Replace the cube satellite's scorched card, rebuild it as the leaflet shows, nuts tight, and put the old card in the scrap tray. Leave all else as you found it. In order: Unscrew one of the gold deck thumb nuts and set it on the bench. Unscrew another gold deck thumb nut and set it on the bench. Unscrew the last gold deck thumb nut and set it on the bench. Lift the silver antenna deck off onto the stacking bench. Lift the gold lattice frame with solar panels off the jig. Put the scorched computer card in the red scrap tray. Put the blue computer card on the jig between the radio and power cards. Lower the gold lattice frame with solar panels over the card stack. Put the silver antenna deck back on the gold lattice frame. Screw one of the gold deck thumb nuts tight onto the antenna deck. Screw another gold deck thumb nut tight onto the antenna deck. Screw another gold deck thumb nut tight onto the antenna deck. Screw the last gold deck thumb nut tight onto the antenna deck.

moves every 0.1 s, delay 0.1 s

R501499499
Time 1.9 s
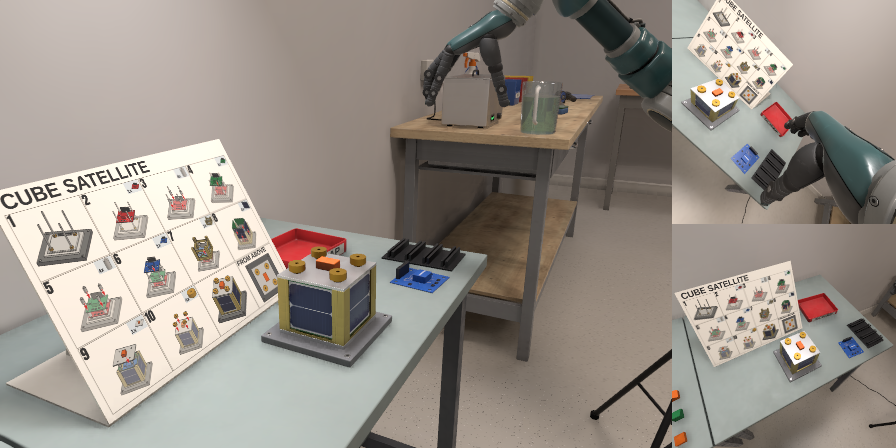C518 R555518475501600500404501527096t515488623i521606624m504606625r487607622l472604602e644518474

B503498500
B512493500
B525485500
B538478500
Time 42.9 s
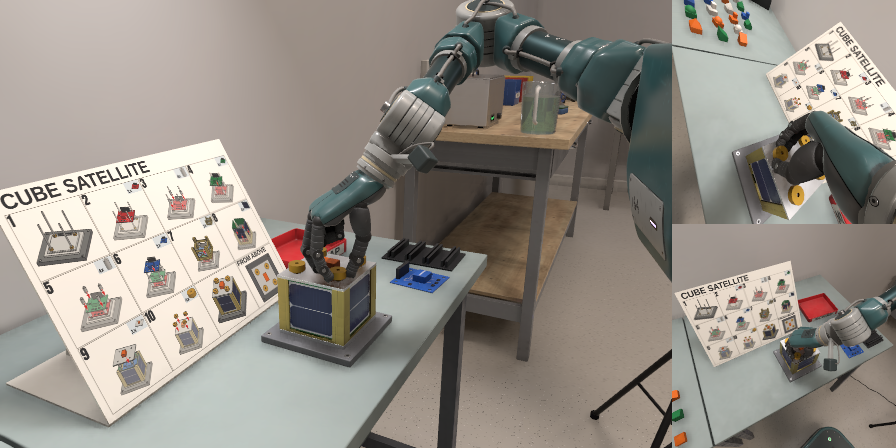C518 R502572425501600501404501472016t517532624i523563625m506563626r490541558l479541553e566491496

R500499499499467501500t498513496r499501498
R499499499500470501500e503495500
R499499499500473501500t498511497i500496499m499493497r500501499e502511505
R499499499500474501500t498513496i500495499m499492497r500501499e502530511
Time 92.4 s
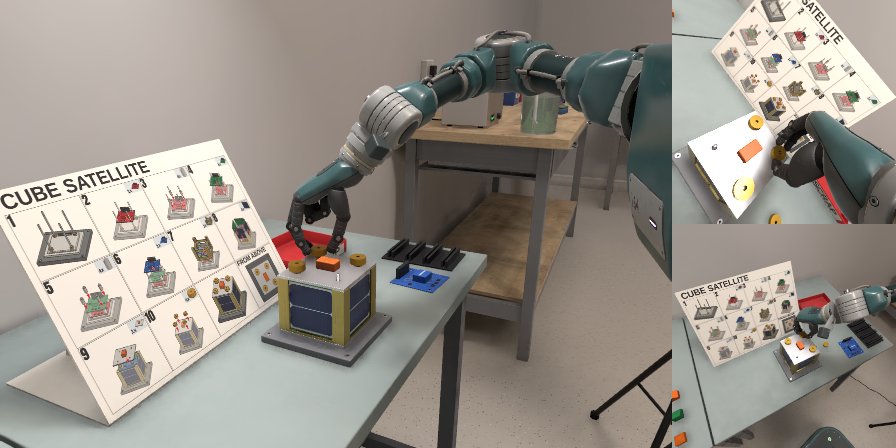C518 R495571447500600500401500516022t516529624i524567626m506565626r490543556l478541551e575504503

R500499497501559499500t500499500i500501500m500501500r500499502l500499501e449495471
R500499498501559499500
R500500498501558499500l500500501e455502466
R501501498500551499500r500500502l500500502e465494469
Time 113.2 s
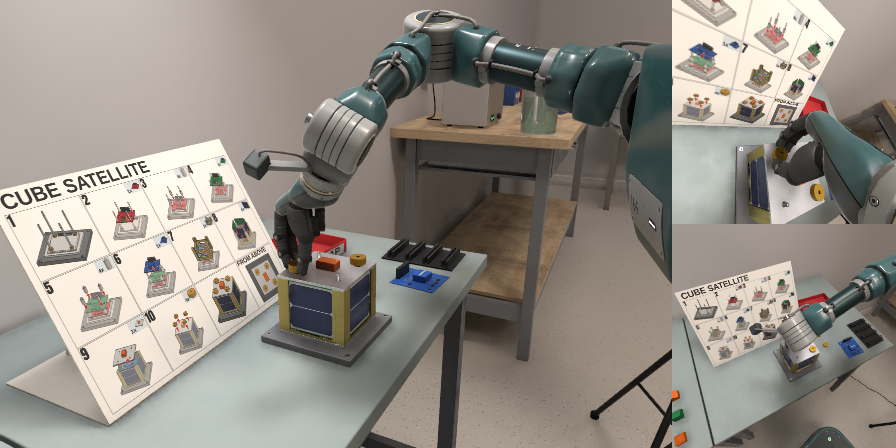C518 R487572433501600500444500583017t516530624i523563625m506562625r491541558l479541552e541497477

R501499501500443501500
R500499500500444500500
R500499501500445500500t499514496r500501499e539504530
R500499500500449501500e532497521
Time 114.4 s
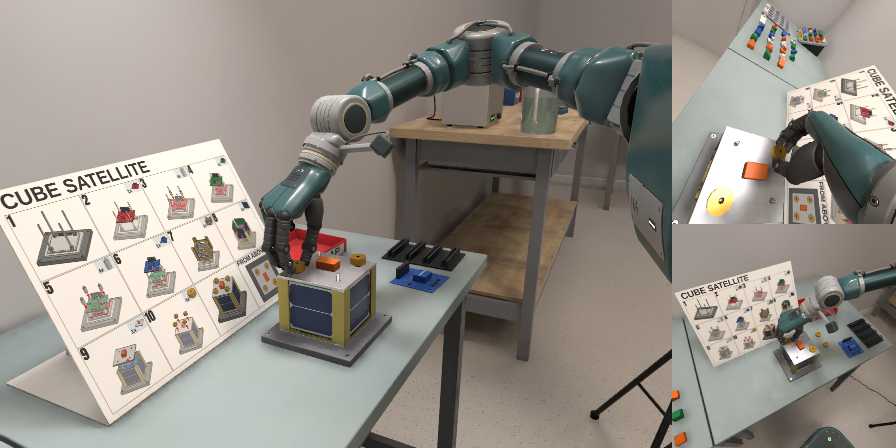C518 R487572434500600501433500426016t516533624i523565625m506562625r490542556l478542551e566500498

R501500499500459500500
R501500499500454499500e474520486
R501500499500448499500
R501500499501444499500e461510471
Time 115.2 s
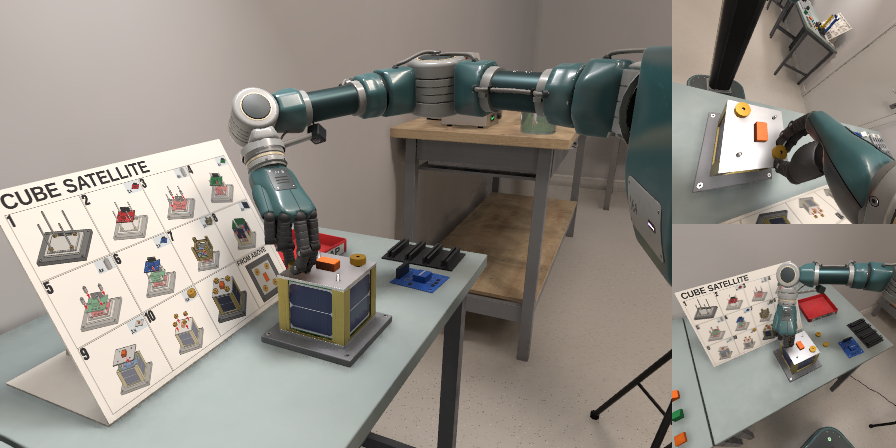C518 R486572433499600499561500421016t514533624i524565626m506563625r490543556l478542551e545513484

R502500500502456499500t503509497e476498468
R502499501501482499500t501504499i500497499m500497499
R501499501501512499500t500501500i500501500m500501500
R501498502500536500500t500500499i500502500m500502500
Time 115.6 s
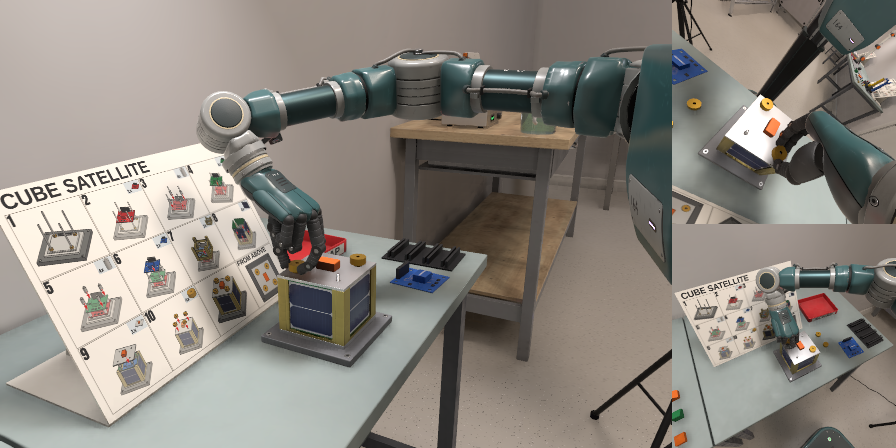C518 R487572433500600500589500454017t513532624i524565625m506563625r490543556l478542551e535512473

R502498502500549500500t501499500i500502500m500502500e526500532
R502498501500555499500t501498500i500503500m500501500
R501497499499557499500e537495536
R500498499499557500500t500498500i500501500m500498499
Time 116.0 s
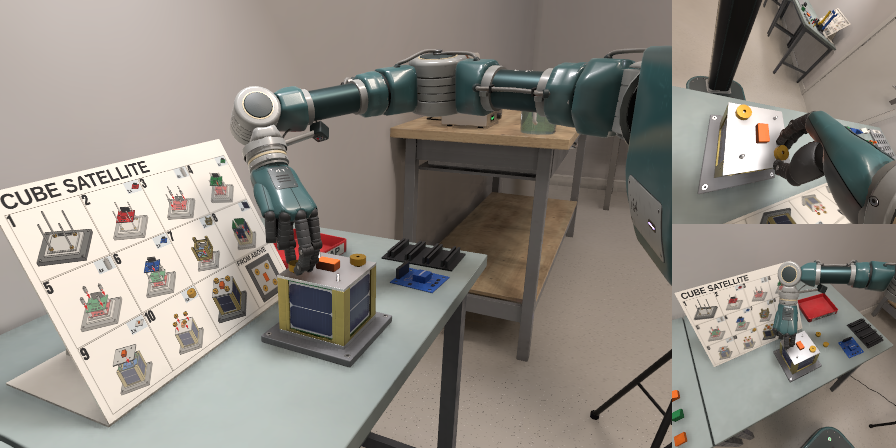C518 R487571434500600501542501409023t513530624i524568626m506569626r490543556l478542551e545512484

R501498499499557500500i500499500m500498499
R502499498499556500500e537487525
R501498498499554501500m500497499
R501498498498548501500e522470509
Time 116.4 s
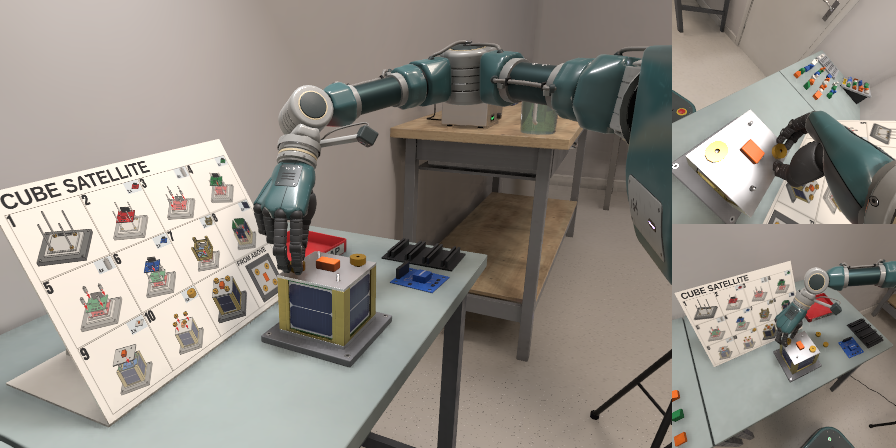C518 R487571434500600501467501406024t513529624i524569626m506568626r490543556l478542551e560509496

R501499497498540500500i499498500m500499500
R501499497499535500500i499498500m500501500
R501499497500532500500m500501500e503485498
R502499497500532500500
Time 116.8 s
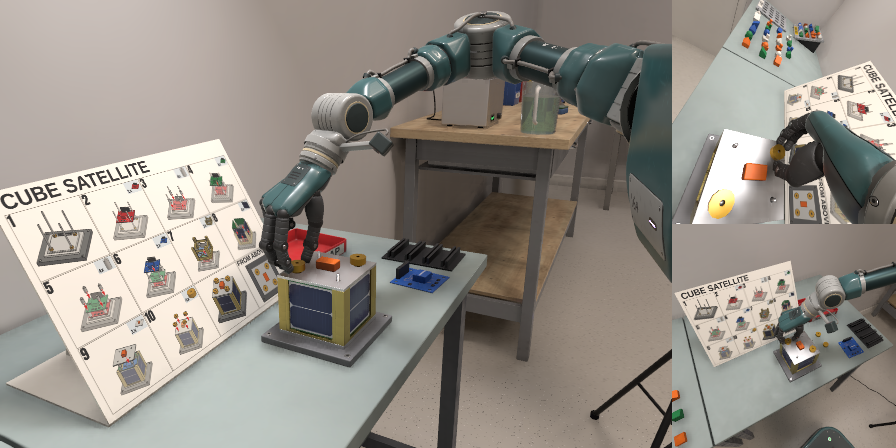C518 R487571434500600501422501437023t513529624i523568626m506567625r490543556l478542551e566497498

R502500498499532500500
R501499498500533500500t501499500r500499501l500499501
R500500498500537500500
R500500497500544500500
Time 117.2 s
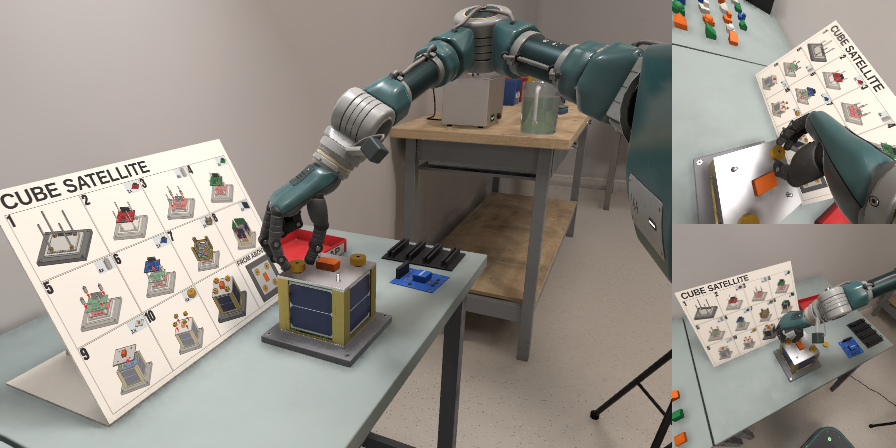C518 R487571434501600500403501477023t513529624i523567626m506567625r490542556l478541552e565494497

R501500497500550500500e470498479
R500499497500554500500r500500501l501500501
R500499497501555500500r500499502
R500500497501556499500r500498503l500500503e460500463
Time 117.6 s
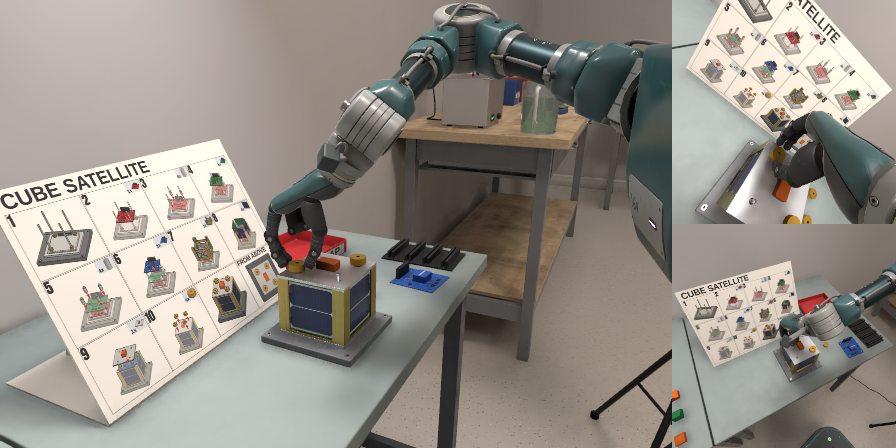C518 R487571433500600499411500545024t514528624i523567626m506567625r490542557l478541552e555494490

R501500497501553499500
R501501497500546499500t501500501r500500502
R501502498500536499500t501499501i501494500m500495500r500500506l501498505e479507476
R501502499500524499500t501499500r500500506
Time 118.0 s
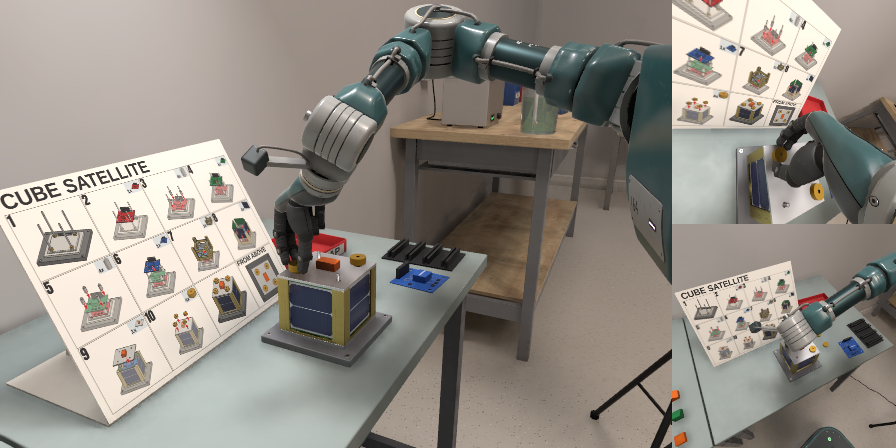C518 R487571432499600499459500591025t514527624i523567626m506567625r490540561l478541555e541495477

R501501498501512499500i500495500m500495500
Rt501505499i499498499m500499499
R502500498500501500500t501510498i499496498m500498498r500501498l500501498
Rt501515496i499494497m500495497r500500497l501500497
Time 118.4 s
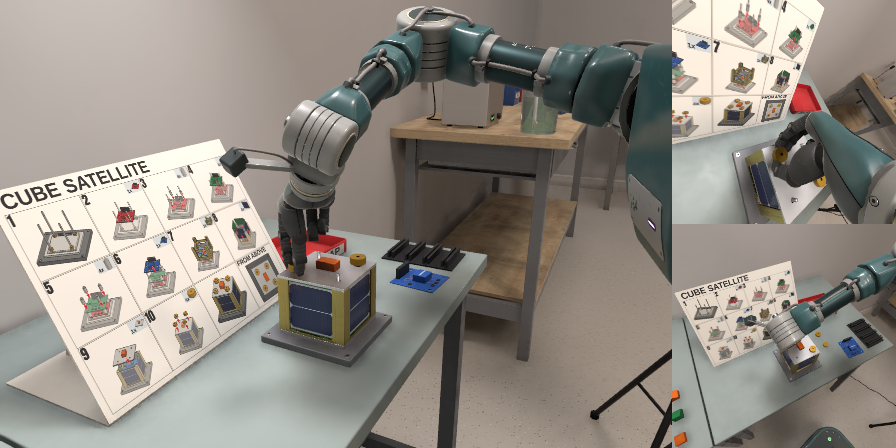C518 R487572433500600500474500597019t515528624i524562626m506563625r490540566l479539559e537496472

Rt501514496i499492497m499494497r500500497l501500497
R501499499500499500500r500500497l501500497
R501499499500488500500r500500497
R501499499500474500500m500494498r500500497l500500498
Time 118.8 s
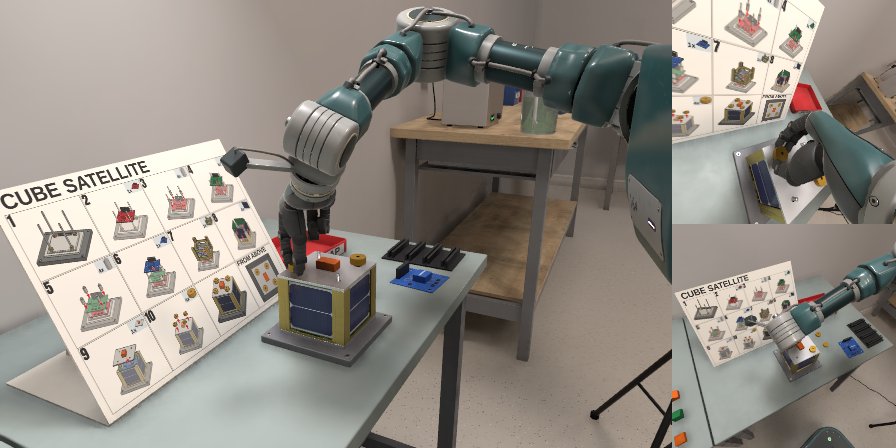C518 R487572432500600500473500596017t515531624i524563625m506563624r490540562l479539555e537496473

R502499500500459500500r500500497l500500498e522493525
R501499500501449500500
R501499500501444501500t500512497r499501498l500501498e537497537
R501500501500443501500
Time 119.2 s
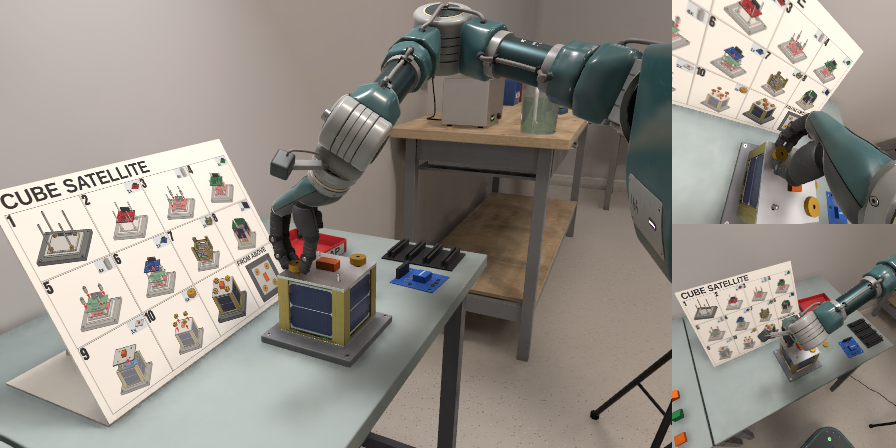C518 R487572432501600500424500565017t516530624i524563625m506562624r491540559l479539553e545494481

R501499501500444500500e541503534
R501499501500445500500m500496499r500501499l500501499
R501499500500452501500e528496517
R501500501499460501500e518490508
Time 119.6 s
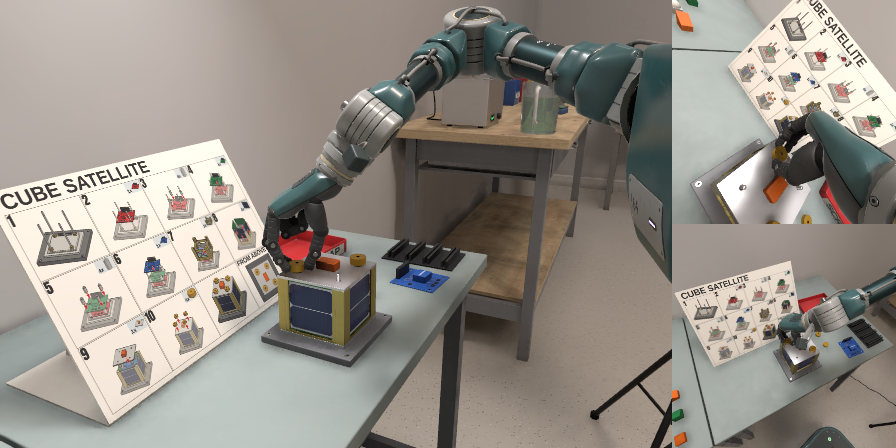C518 R487572433501600501400501494017t516531624i524563625m506562625r490541557l478541552e560495494

R501499501499466501500r500501499l500501499
R500499501500468500500
R499499501500469501500e504513506
R499500501500470501500
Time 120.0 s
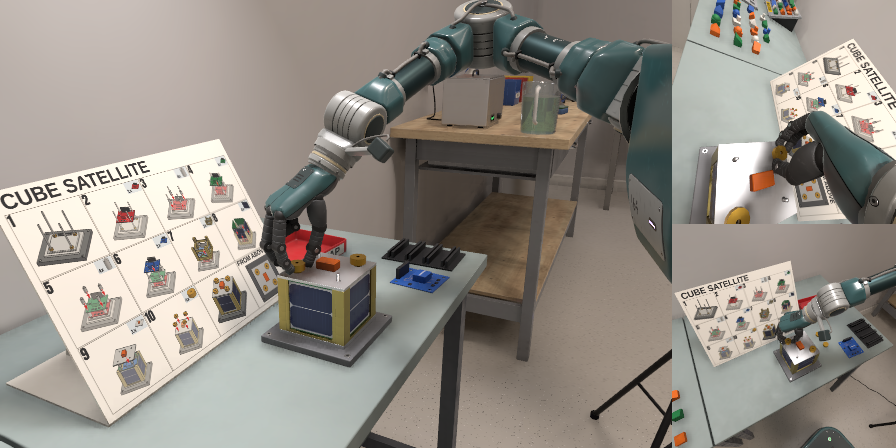C518 R487572433501600501414501448017t516531624i524564625m506563625r490542556l478542551e565492496

R500500502500470500500
R500500501500466500500
R500500501500461500500t499510497i498489497m500495498r500501500
R500500501500457500500
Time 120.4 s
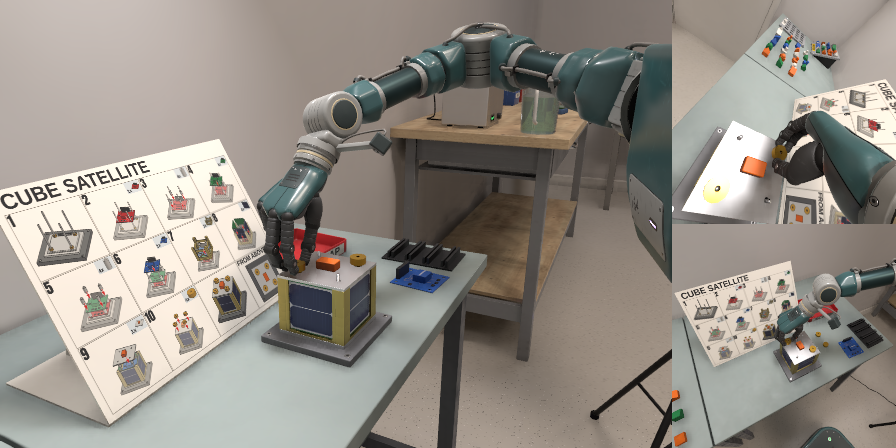C518 R487572433500600501446500416016t516532624i524564625m506563625r490542556l478542551e565501498

R500500500500451499500e472520484
R500500500500446499500
R500500500500443499500
R500500500501443500500e458507464
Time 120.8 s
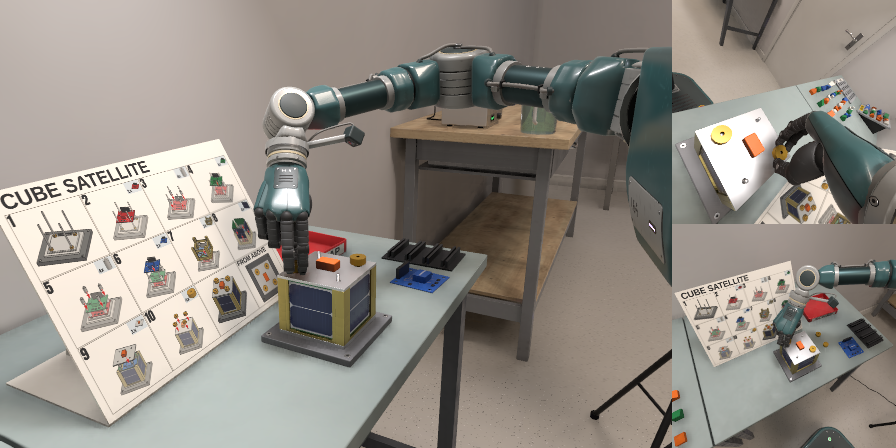C518 R487572433499600500512500401016t515532624i524564626m506563625r490543556l478542551e555510493

R501500499501443500500
R501499499501444500500
R501500499501450499500e471501464
R501499499502462499500t502508498i499493498m500496499
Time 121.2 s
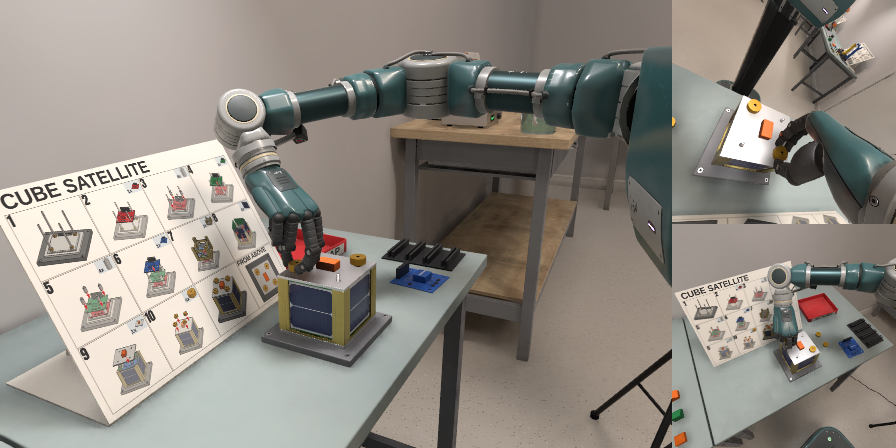C518 R487572433499600499578500438016t513532624i524563625m506563625r490543556l478542551e540513479

R501499500501491499500t501503499i500498499m500499499
R501499501501520500500t501500500i500501500m500501500e508501511
R501498502500541500500t500499500i500502500m500502500
R501497501500551500500t501498500i500502500m500501500e528497533
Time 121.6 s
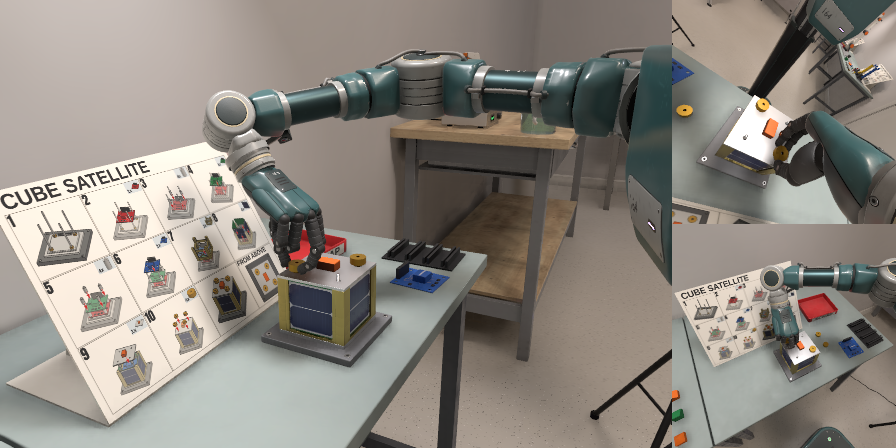C518 R487572433500600500580500440019t513530624i524564625m506565625r490543556l478542551e537512475

R500498500499556500500i500502500m500500499
R500497499499557500500
R500498499499557500500e539493533
R500498499499557501500m500497499
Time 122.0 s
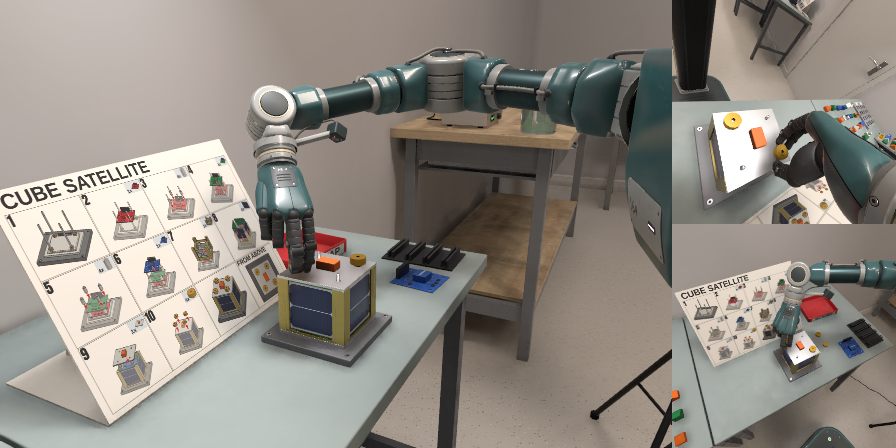C518 R487571434500600501518501402024t514529624i525567626m506568625r490543556l478542551e550511489

R501498498499555501500
R501499498499552501500e529475515
R500498498499545501500i499498500m500498500
R501498497499538501500e510467499
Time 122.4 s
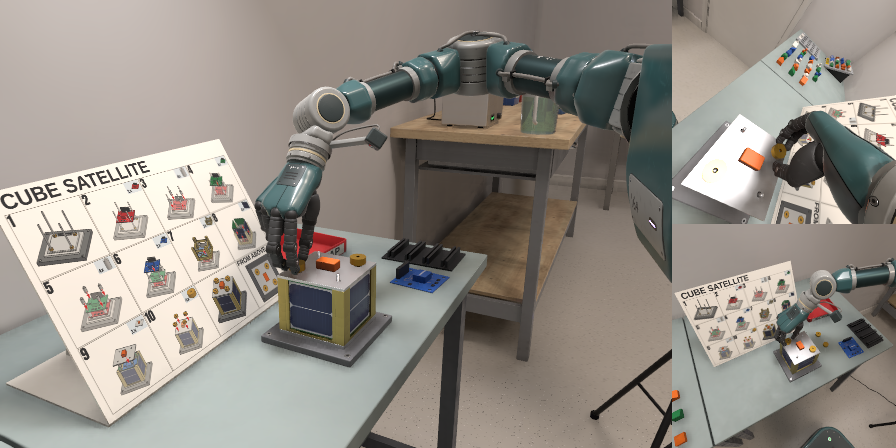C518 R487571434500600501447501415023t514529624i525568626m506566625r490543556l478542551e563504498

R502499497498533500500i499498499
R502499497499531500500i499498499m500501500e503478496
R502500498499531500500i499498499e502496500
R502500498500531500500e499509502
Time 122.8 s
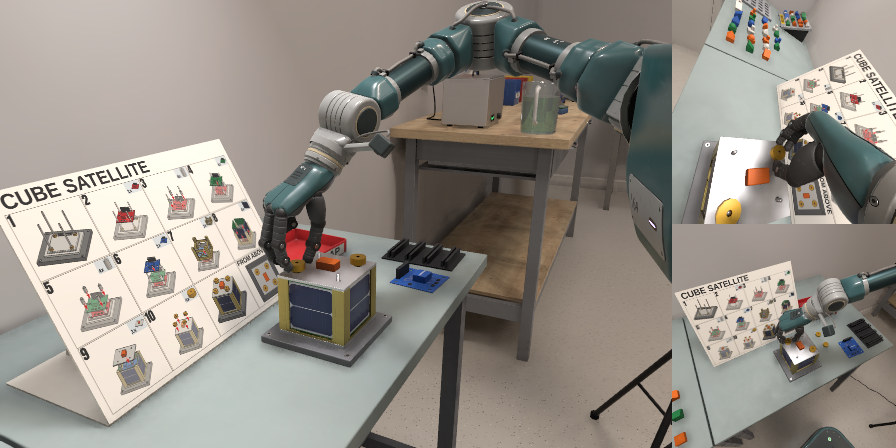C518 R487571434500600500415500448022t514529624i524567625m506566625r490543556l478542551e566493497

R501499498500532500500
R500499498500537500500
R500499496500544500500
R501500496500551500500i501499500e469498479
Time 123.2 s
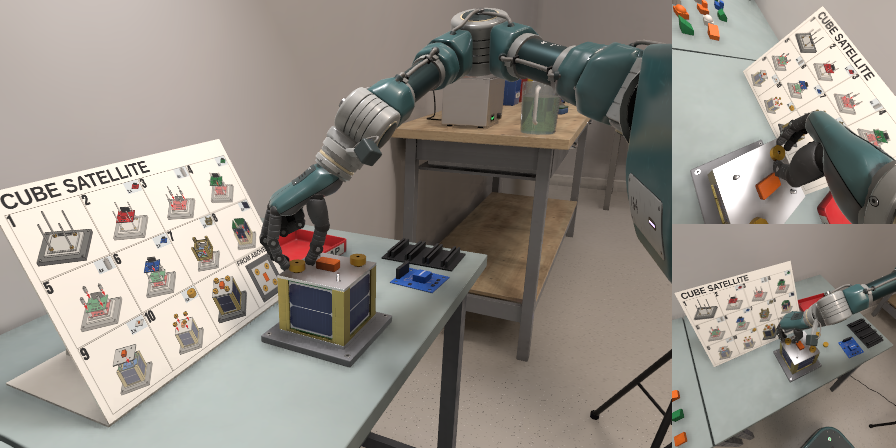C518 R487571433500600500400500493022t513529624i523566625m506566625r490543556l478542551e564495496

R500500497500554500500e462494470
R500499497501555499500
R500499497501556499500i500501500r500499501l500499501
R501500497501552499500e465504465
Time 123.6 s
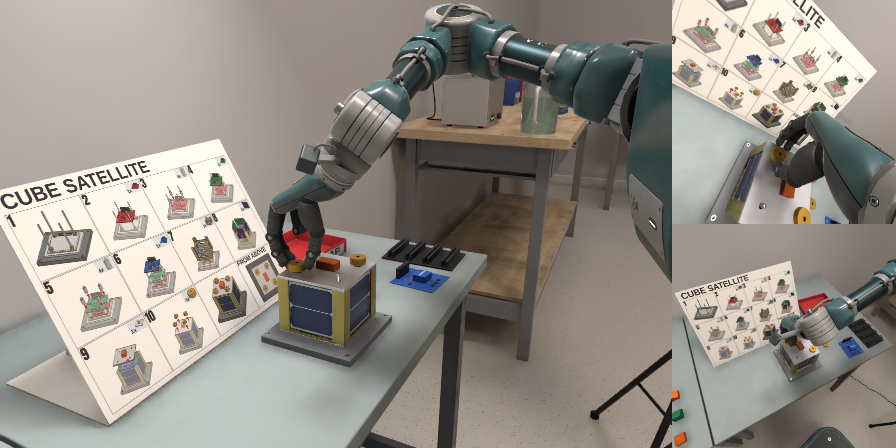C518 R487571433500600499422500563023t513528624i524566625m506566625r490543556l478542551e550494486

R501502498500546499500
R501502499500535499500t502504500i499496500m500496500r500498509l501498508
R501502498500522499500l501498508
R501501498501511500500t501499500i500496500m500496500
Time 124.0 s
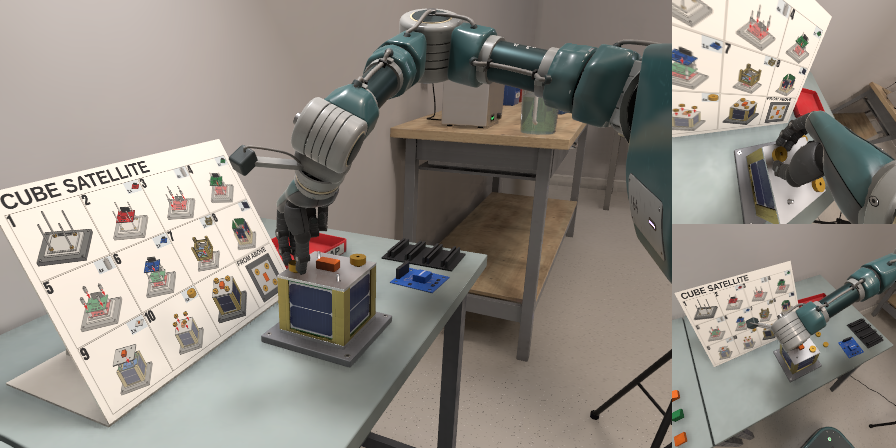C518 R487571432500600500469500595020t514529624i524565625m506564625r490540562l479539556e539497475

Rt501500500i500501500m501500500
Rt501506498i500498499m500498499
R501500499500500499500t501512497i499496499m500496498r500500497l500500497
R501500499t501514496i499494498m499494497l501500497
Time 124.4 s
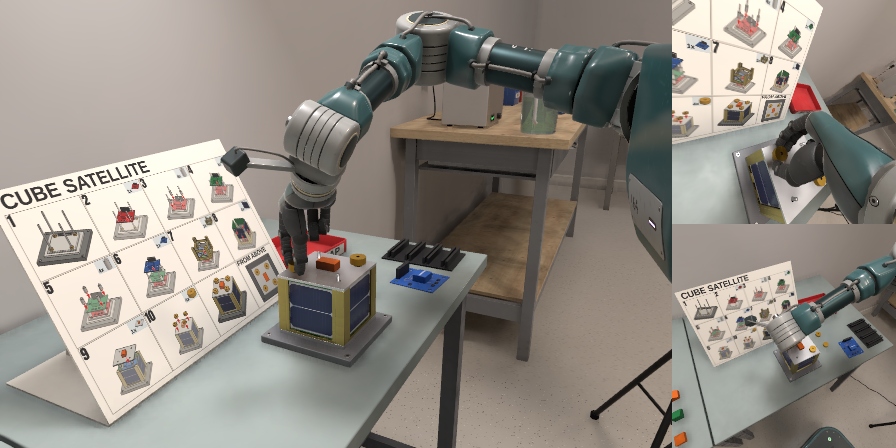C518 R487572432499600500475500597019t515530624i524564625m507564625r490540566l479539559e537498473

Rr500500497
R501500499500498500500r500500497l501501498
R501499499500486500500t502512497l501500498e507495508
R501499500500472500500r500500497l500500498
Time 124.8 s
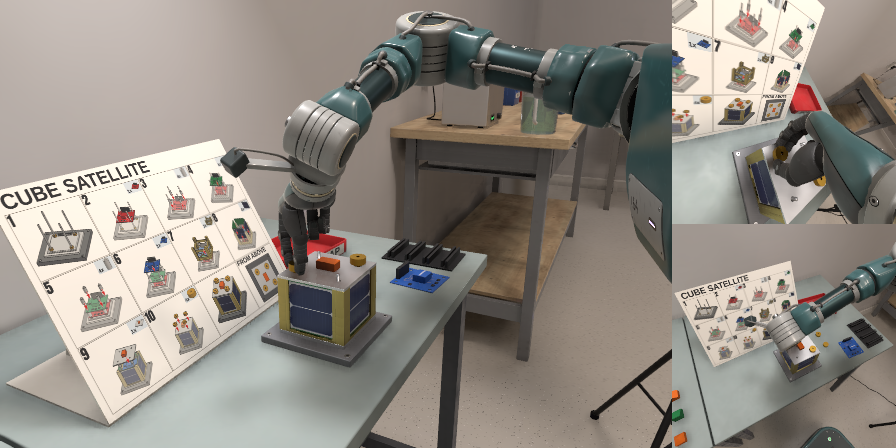C518 R487572432500600500473500596017t514531623i524563625m506563624r490540561l479540556e537498473

R501499500500458501500i499494499r500500497l500500498e524492527
R501500500500449501500
R501500500500444500500t500512497m500495499r500501498l500501498e538499538
R501500501500444500500e541502537
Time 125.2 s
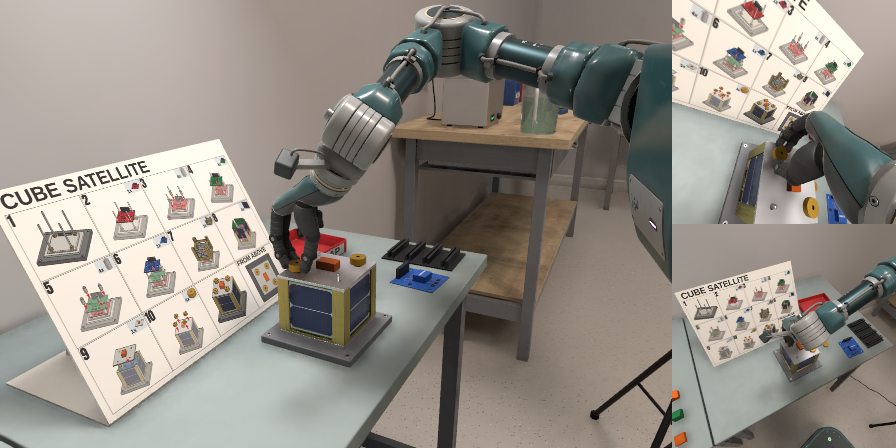C518 R487572433500600500423500563017t516531624i523564625m506562624r491540558l479540553e546495482

R501500501500444501500
R501500501500446501500t499512496r499501499l500501499e537500526
R501500501500453501500e526492514
R500500500500461500500
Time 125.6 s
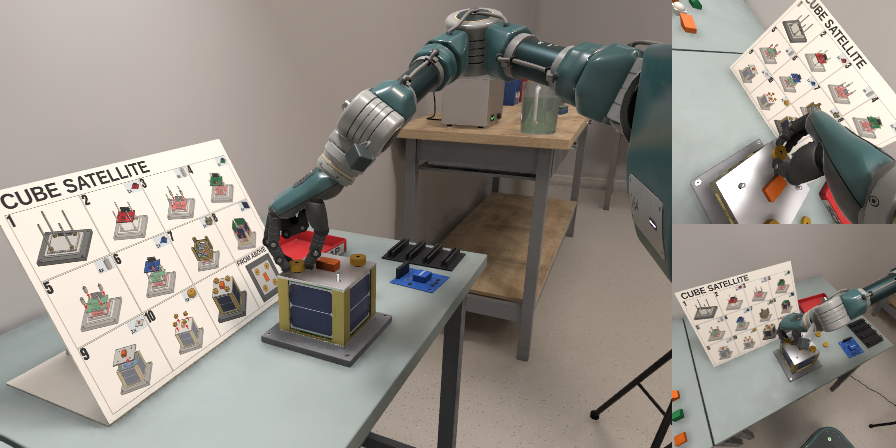C518 R487572433500600501400500492016t516532624i524564625m506562625r490541557l479541552e561496495

R500500500500466500500t498510497i499492497r500501499
R500500501499467500500
R500500501499468500500e504518507
R500500501500469500500
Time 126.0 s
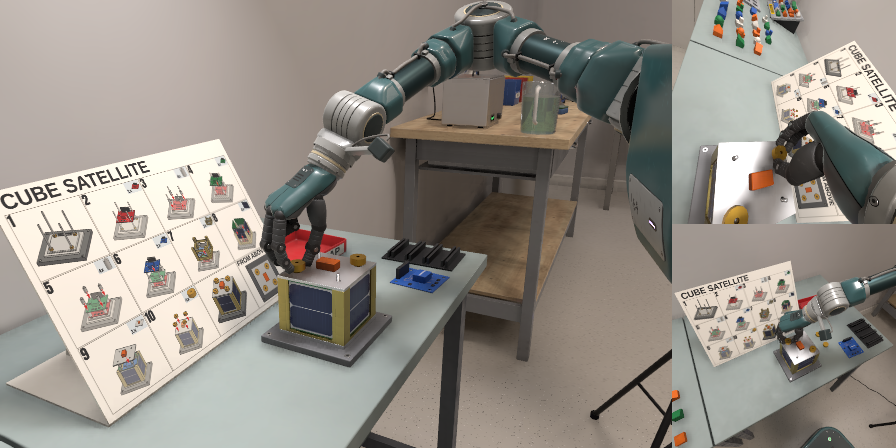C518 R487572433500600500416500446016t514532624i524564625m506562625r490542556l478541551e566493497

R500500501500469500500
R500500500500465500500
R500500500500461500500
R500500500500457500500
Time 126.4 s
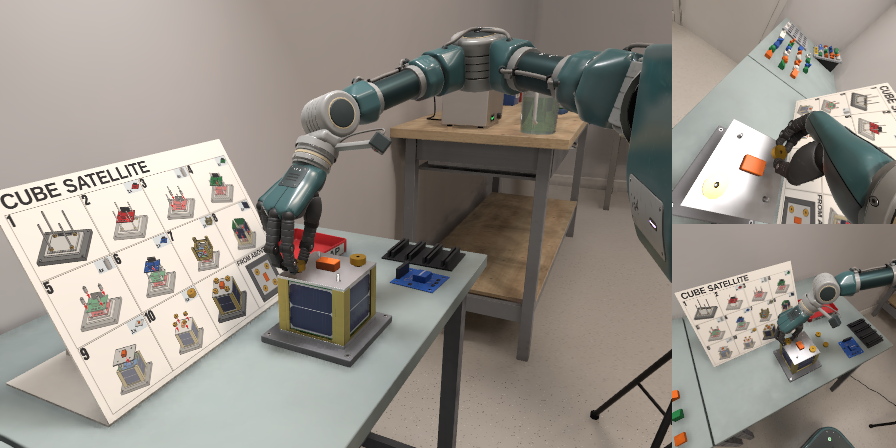C518 R487572433500600501449500414016t514533623i524565625m506562625r490542556l478541551e565503498

R500500500500451499500e470518482
R501500500501445499500
R501500499501443499500e459509468
R501500499501443499500
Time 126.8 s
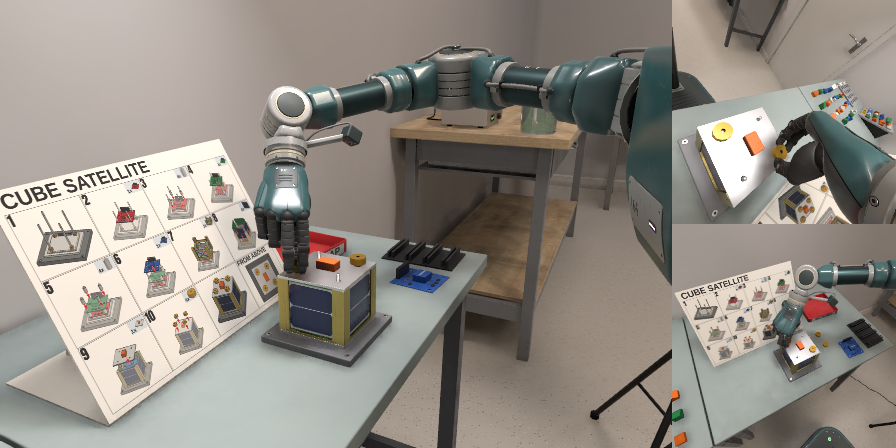C518 R487572433499600500516501401016t513533623i524565625m506563625r490542556l478541551e554511492

R501500499501443499500e460503460
R502500499501445499500
R502500499501451499500t502508498i499491498r500501500
R502499500501467499500t502506499i499494499m500496499e482499476
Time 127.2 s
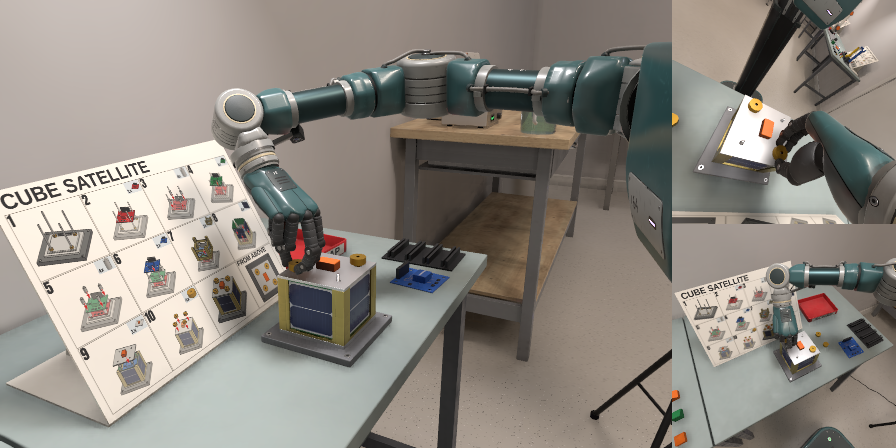C518 R487572433499600499580500440016t512533623i524564625m506563625r490542556l478541551e540512478

R501499500501497499500t501502500i500499500m500499500r500500499
R501499501501525500500t500501500i500502500m500501500r500499500
R501499502500544500500t501500500i500503500m500502500e521500527
R501498501500553500500t501499500m500501500
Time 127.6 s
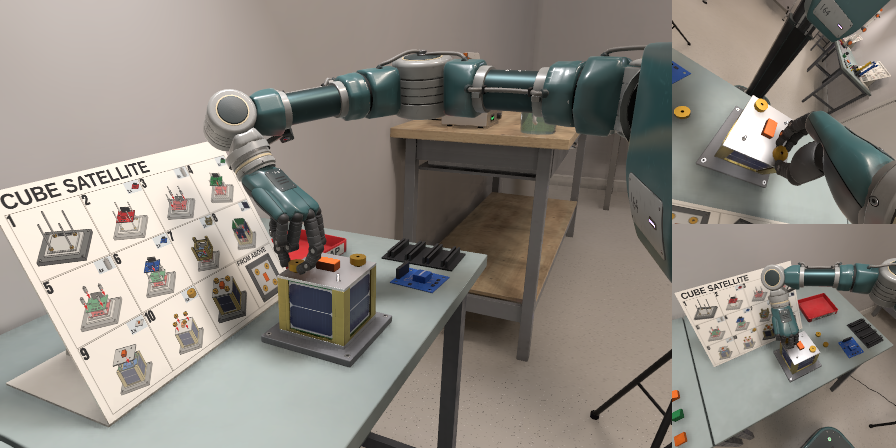C518 R487572433500600500578500438019t511531624i524565625m506565626r490542556l478541551e537512476

R501497500499556500500t501500499
R500497499499557500500i500499500m500497499e539497536
R500498499499557500500
R500498499499557500500i500497499m500496498e538486527
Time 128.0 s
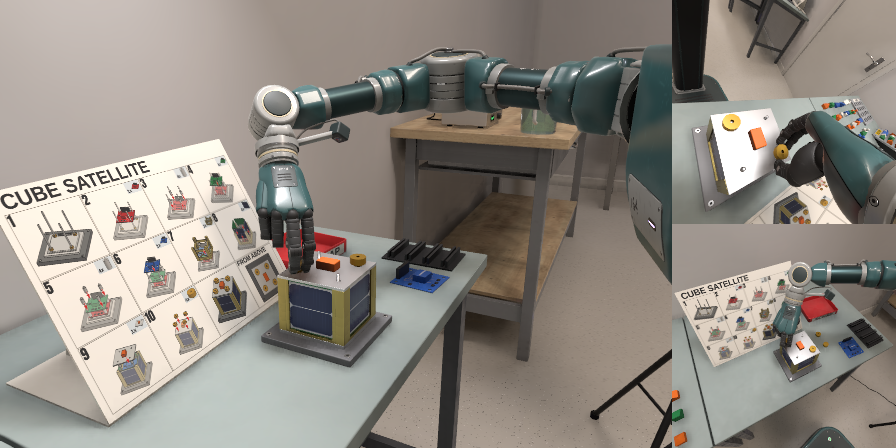C518 R487571434500600501514501401021t512531623i524568625m506568626r490542556l478541551e551512490

R501498499499555501500
R501498498498552501500i499497499e527473513
R500498498498544501500i499496499
R500498498499537501500i499496499m500497499
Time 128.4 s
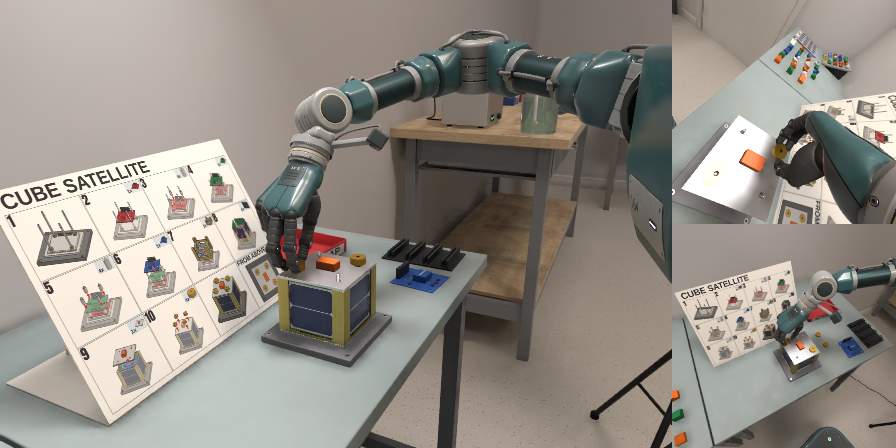C518 R487571434501600501445501416020t512531623i525567625m506566625r490542556l478541551e564504498

R501498498499533501500i499495499
R502498497499532500500m500501500e503489499
R502499497499532500500m500502501e501504502
R501499498500533500500i499496500
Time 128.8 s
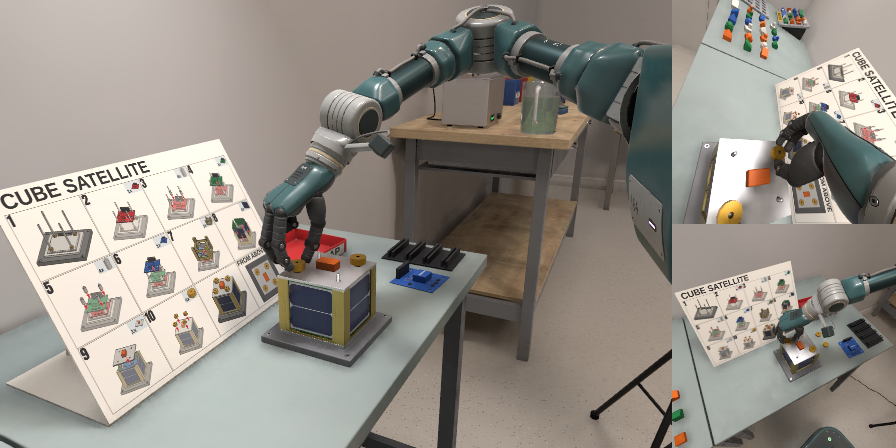C518 R487571433501600500413501450019t512531623i524565625m506564624r490542556l478541551e566494497

R501499498500535500500
R501499498500541500500
R500500498500547500500i499497499
R500500498500552500500e466498476
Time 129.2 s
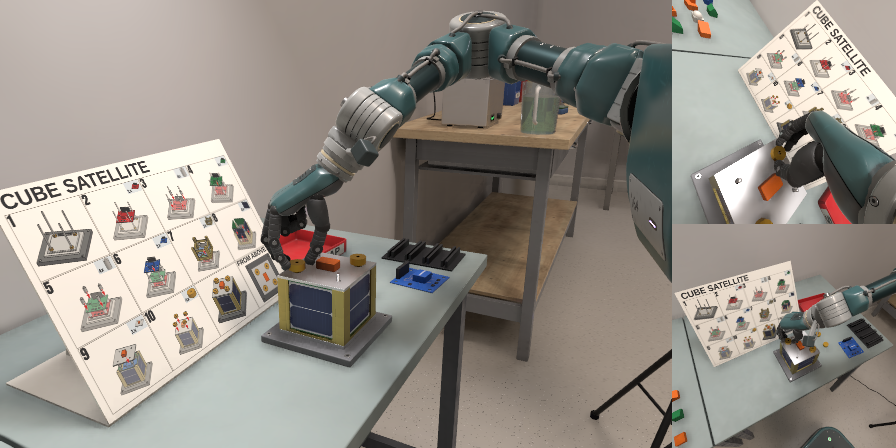C518 R487571433500600500400500500019t512531623i524565625m506565625r490542556l478541551e563497496

R500500497500555500500
R500500497501556500500t501501500e459497464
R501500497501555499500
R501501498500549499500t502502500i500499499
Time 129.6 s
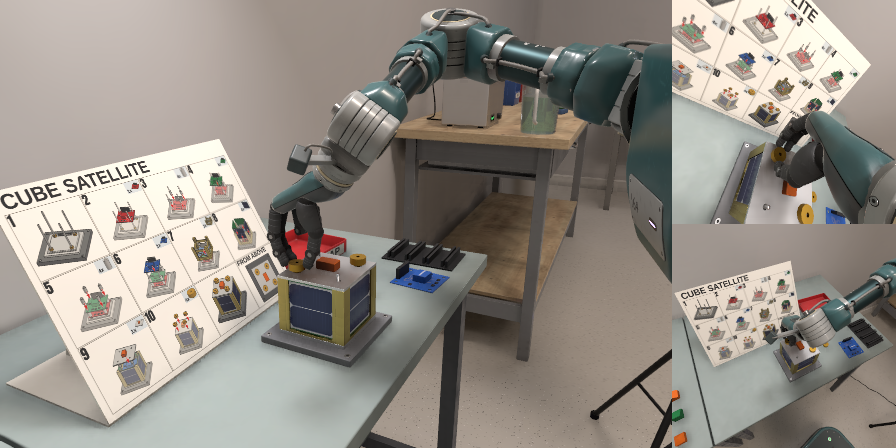C518 R487571433499600500427500569020t511529623i523564625m506565625r490542556l478541551e549496485

R501501498500542499500t504498501i500501500m501499500r500498510l501498508e475506472
R501502499500529499500i500502501m501496500
R501501498501518500500i500503501
R502501498500508500500t500502500i500501500m500499500l500500502
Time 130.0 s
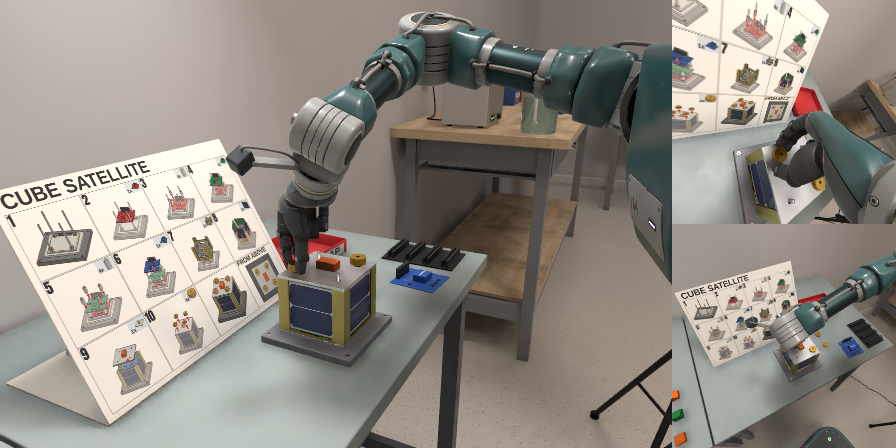C518 R487571433500600500471500596022t515528624i523565625m507564625r490540565l479539558e539498475

R501500498t500508498i500497499m500498498r500501499l500500499
Rt501513497i499494499m499495498r500500497l500500497
Rt501510497
Rt501508498i500496499m500496499r500500497l501500497
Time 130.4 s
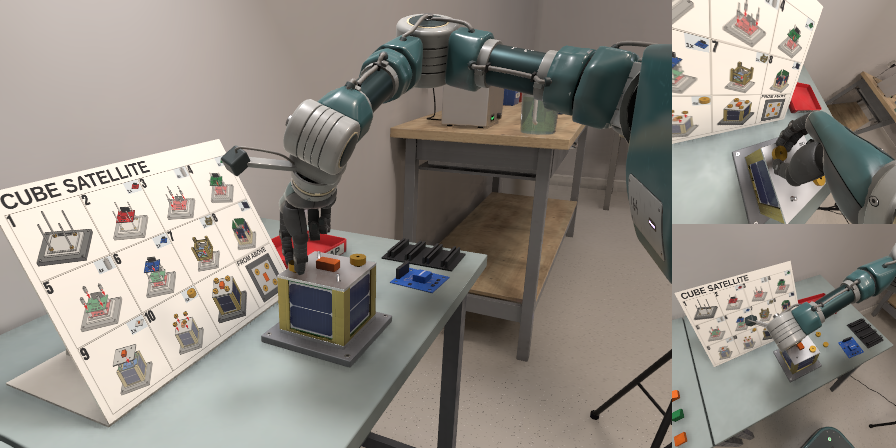C518 R487572432500600500475500597017t515531624i523565625m506563625r490540564l479539557e538499474

R500500499500494500500i500496499r500500497
R500500499500481500500r500500497l500501498
R501499499500466500500r500500497l500500498e517493519
R501499500500454500500t501508498i499496499r500500497l500500498
